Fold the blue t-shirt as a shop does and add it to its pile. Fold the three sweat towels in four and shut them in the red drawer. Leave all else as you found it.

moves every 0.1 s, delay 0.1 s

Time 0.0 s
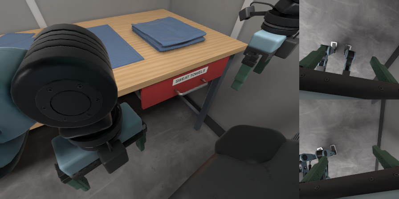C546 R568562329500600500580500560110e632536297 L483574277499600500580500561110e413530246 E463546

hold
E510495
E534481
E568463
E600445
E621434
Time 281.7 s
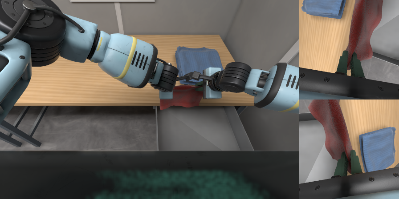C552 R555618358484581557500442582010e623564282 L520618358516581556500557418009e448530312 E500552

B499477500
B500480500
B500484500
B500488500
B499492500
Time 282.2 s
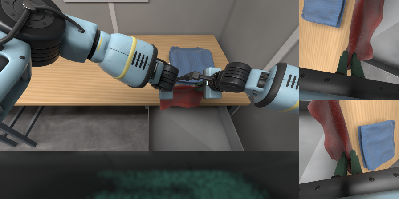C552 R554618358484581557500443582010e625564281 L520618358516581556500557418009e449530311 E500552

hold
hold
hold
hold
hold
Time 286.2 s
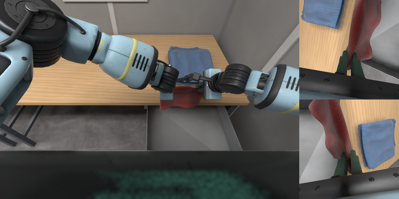C552 R556621357484580558500442581010e626565280 L521620357516581557500558418009e450533312 E500552

R511526487505501500500 L511525488505501500500e508529501
R512528488506501500500 L512528489506501500500e508534500
R512529492506501500500 L512529492506500500500e508537499
R511532498506501500500 L511532497507500500500e507543497
R510530504508500500500 L510530504508501500500e505546494
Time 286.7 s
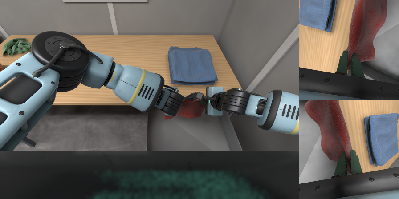C552 R562638352485573566501433574010e629572272 L528637353516574566499567426009e454553312 E500552

R509531508508500500500 L509531507508500500500e506545491
R509532509508500500500 L509531509508500500500e508544488
R508531511508501500500 L508531510509500499500e508544485
R506530513509501500500 L507531512509500499500e508543481
R505531514509500499500 L505531514508501500500e511540479
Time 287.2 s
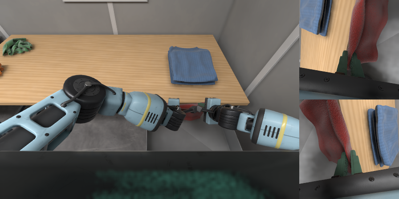C552 R566653357485564575501424565010e625583269 L532653358517564575500576435009e458577304 E500552

R504530514508500500500 L503530515508501500500e513536478
R503524512506500500500 L502524512507500500500e514527480
R501517508505500500500 L501518508505500500500
R501507505 L501508505
hold
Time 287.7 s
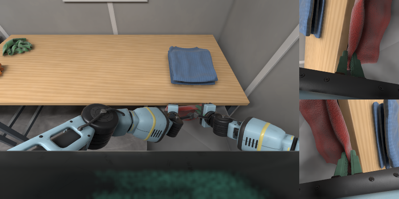C552 R567665362485557581501418558010e619593268 L533664363517557580499582442009e465589295 E500552

hold
R500500500
R500500500501501500500 L500500500501500500500
hold
hold
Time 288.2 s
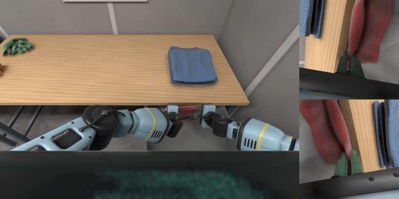C552 R567665363486557581501418557010e618594268 L533664363517557581499582443009e465589295 E500552

hold
hold
hold
R500502492499500500500 L499502492499500500500
R500505483498500500500 L499505484498500500500
R500507479497500500500 L500507480497500500500
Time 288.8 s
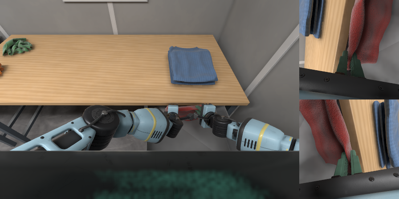C552 R567666360486558580501419559010e620593266 L533665361517558580499581441009e463590295 E500552

R500507480496500500500 L500508479496500500500
R500508480494500500500 L500508479494500500500
R500509479493500500500 L500509480493500501500
R500509480493500500500 L500509480493500501500
R500509481493500500500 L499508480493500500500e496499502
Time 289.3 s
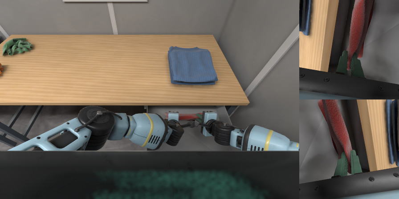C552 R567670349486565574501425566009e623592264 L533669350517565574499575434009e460591295 E500552

R500506488495500500500 L499505487494500500500
R500501496
hold
R500500500499500500500
hold
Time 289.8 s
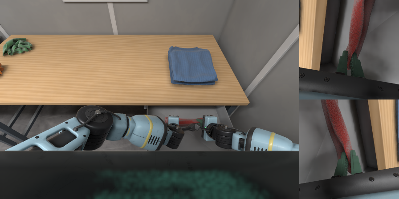C552 R567672345486569571501429570009e623591263 L533671345517570570499571429009e460591296 E500552

hold
R500508491494500500500 L500508491494500500500
R500516481488500500500 L500515481488500500500
R500518477485500500500 L500518476486500500500
R499518477485500500500 L500518477486500500500
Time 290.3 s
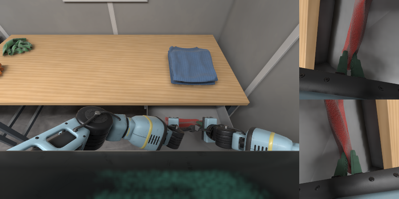C552 R567676340486577562502437578009e624589265 L533675340517577562499563422009e459592295 E500552

R499519477485500500500e498493511 L500519478486500500500
R499520477485499500500e497494512 L500519478485500500500
R500519479485499500500e496495511 L500519478485500500500
R500519479485500500500e494497511 L500519479485500500500
R499518480485500500500e493497513 L499518480485500501500
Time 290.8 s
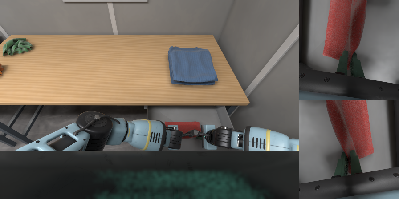C552 R567686328485591540501460592009e622587270 L532686328517590539499540408009e460595293 E500552

R499518481485500500500 L499517481485500500500
R500511489490500500500 L500510489490500500500
hold
hold
hold
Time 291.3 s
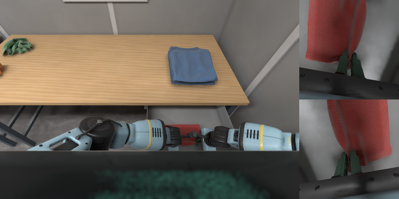C552 R567692322485596524502475597009e620586274 L533691323516596524499524403009e461597291 E500552

R500500497499500500510 L499502498500500500510
R500500496499500500517 L499501496499500500517
R500499496499500500500 L499500496
R500497497499500500509 L499497498499500500509
R500496496 L499497496499500500500
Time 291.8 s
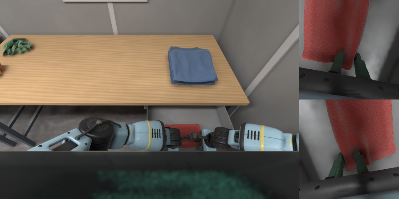C552 R567691320485596523502477597033e621586273 L532691321516596523499523403033e460597291 E500552

R500496495498500500500 L500496495498500500500
R500494494497500500500 L500493494497500501500
R500491494497500500503 L500491493497500500503
R500489494497500500500 L500489494497500500500
R500486495 L500486496
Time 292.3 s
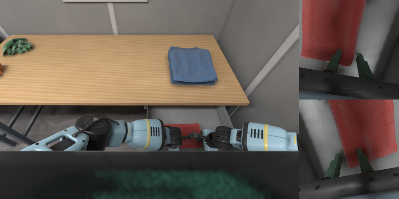C552 R567688317485597519502481598038e623583273 L532687318516597519499519402038e458595293 E500552

R500480498 L500481499e494488510
R501476501501500500500 L499476500501500500500
R500473503503500500500 L498473503502500500500
R501472504503500500503 L497472504503500500503
R500469508504500499500 L495469508504500501500
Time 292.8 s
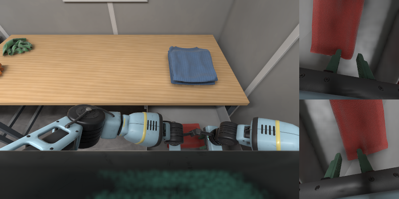C552 R567674318485597521502479598040e628577271 L531673318516596521499521402039e453589300 E500552

R500467511505500498500 L491467512505500502500
R500466513506501498500 L489466514506499502500e490478514
R500466513506501498500 L489467513506499503500
R501466513506500498500e505485501 L489466513506500503500
R500468512505500498500 L490468512505500502500
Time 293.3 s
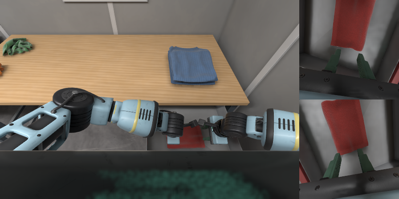C552 R567657323489595531502469595041e632569270 L527657324512594530498531405041e447578307 E500552

R500480508 L494480508503499501500
L498494503
hold
hold
R495495499500500499500 L493495499499500500500
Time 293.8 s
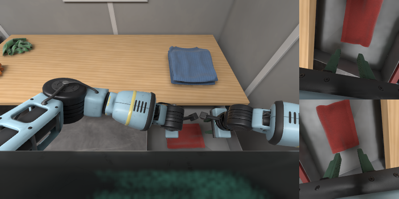C552 R567650326490594534501466594041e632567270 L524650327511593534499534406041e445575308 E500552

R489490498499501499500 L484490499498500501500
R481484498498501499500 L475484499498500502500
R477480497497500498500 L468481497497500502500
R475479497496500498500 L465479497496499502500e467482505
R476479497496501498500 L465479498497499502500e468481503
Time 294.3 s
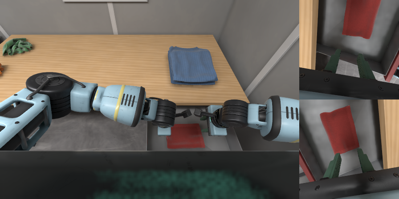C552 R559643325492595531501469595041e628567277 L513642326509595530498530405041e432568310 E500552

R475479497497501498500 L465479498497499502500e468482501
R475480498497500498500 L465480498496499502500
R474482499497500498500 L463482499496500502500
R473483500497500499500 L463483501498500502500
R473484500497500499500 L463484501498500502500
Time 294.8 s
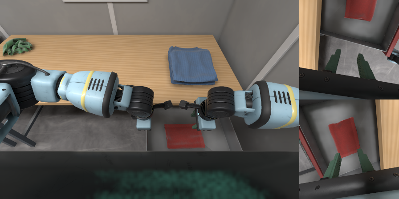C552 R545632324496597525501475597041e618566288 L493631325505597525498525403041e413560309 E500552

R473484501498501499500 L463485501498500501500
R472485501498501499500e475494521 L462485501498499501500
R472485501498500499500 L461485502498499502500
R473485502498500498500 L462485502497500502500
R473485501498500499500 L462486502e469484483
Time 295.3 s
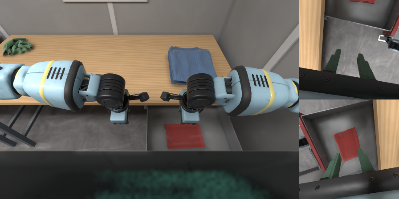C552 R530623325498598521502479598041e605563299 L473623326503598521498522402041e395553302 E500552

R472485501498500499500 L462485501498500501500
R473485501498500499500 L464485501498499502500
R478488501 L471488502
R485491501499500499500 L479492501499500501500
R493495501 L489495500
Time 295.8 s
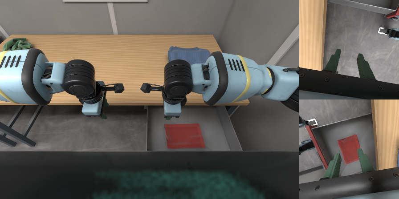C552 R516616326500598518502482598041e592561306 L454616327501598518498518402041e382547293 E500552

hold
hold
hold
hold
B500503500
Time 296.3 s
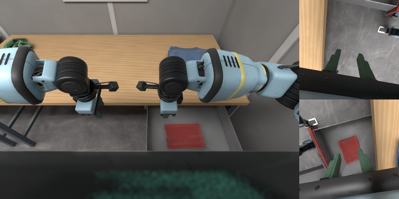C552 R515615326501598518501482598041e591561306 L453615327500598518498518402041e381547292 E500552

B500508500
B500513500
B501518499
B501523499
B501527499
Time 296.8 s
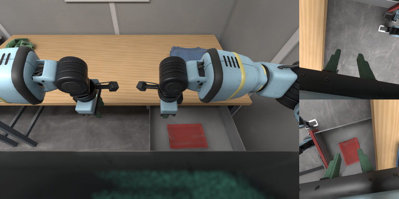C552 R515615326501598518501482598041e590561306 L452615327500598518498518402041e379547292 E500552

B501530499
B501533499
B501535499
R499500500 B501536499
B501536499
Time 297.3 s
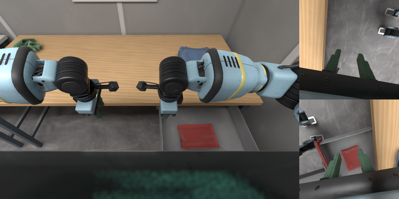C552 R515615326501598518501482598041e589561306 L453615327500598518498518402041e379547292 E500552

B501535499
L500500500 B501535499
B500533499
B500530499
B501527499
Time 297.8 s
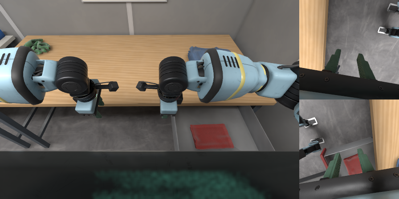C552 R515615326501598518501482598041e592561306 L453615327501598518498518402041e381547292 E500552

B501523499
B501518500
B500513500
B500508500
hold
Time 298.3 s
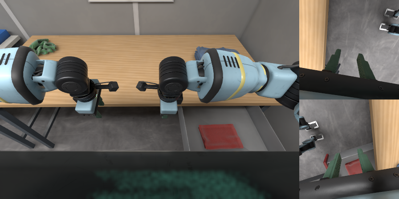C552 R515615326501598518501482598041e591561306 L453615327501598518498518402041e381547292 E500552

B500501500
B501502500
B502505500
B502507500
B503509500
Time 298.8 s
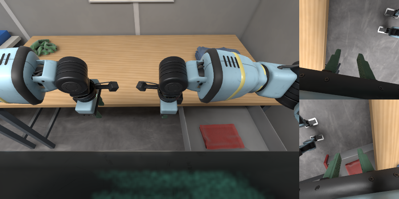C552 R515615326501598518501482598041e590561306 L452615327500598518498518402041e380547292 E500552

B504510500
B504512500
B504513500
B505515500
B506517500
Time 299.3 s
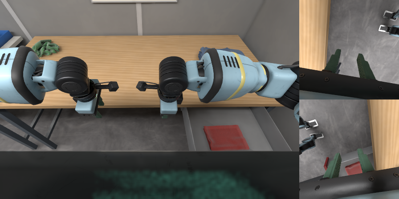C552 R515615326501598518501482598041e590561307 L452615327500598518498518402041e380547292 E500552

B506519500
B507520500
B507521500
B508523499
B508525499
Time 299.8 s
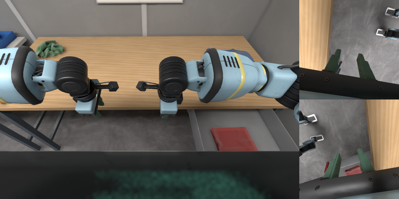C552 R515615326501598518501482598041e590561307 L452615327500598518498518402041e379547293 E500552

B509526500
B509527500
B510529500
B510530500
B511531500
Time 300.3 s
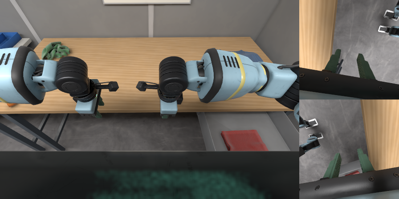C552 R515615326501598518501482598041e591561306 L452615327500598518498518402041e381547292 E500552

B511532500
B511534500
B511534500
B512535500
B513536500
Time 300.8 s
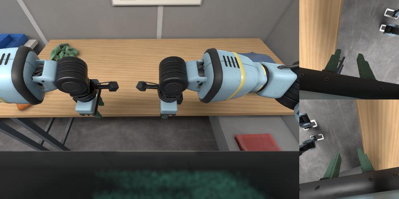C552 R515615326501598518501482598041e589561307 L453615327500598518498518402041e379547293 E500552

B513538500
B513538500
B513538500
B513539500
B513540500
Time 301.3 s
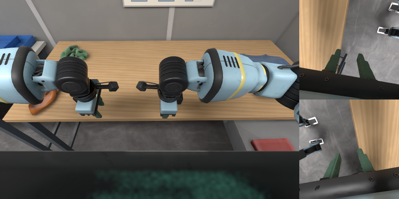C552 R515615326501598518501482598041e589561307 L453615327500598518498518402041e379547293 E500552

B513540500
B514540499
B514541499
B514541500
B514541500
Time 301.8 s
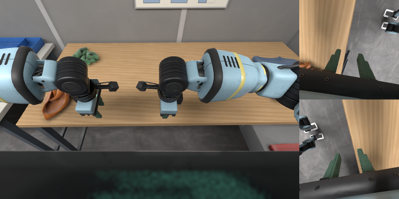C552 R515615326501598518501482598041e589561307 L452615327500598518498518402041e378547293 E500552

B514541500
B514541500
B513540500
B513540500
B514540500
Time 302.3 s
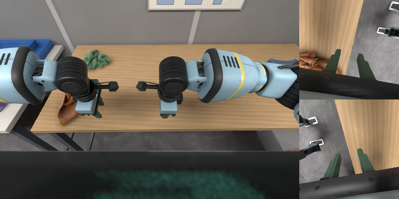C552 R515615326501598518501482598041e591561306 L452615327500598518498518402041e381547292 E500552

B514540500
B513540500
B513539500
R500500499 B513538500
B513538500
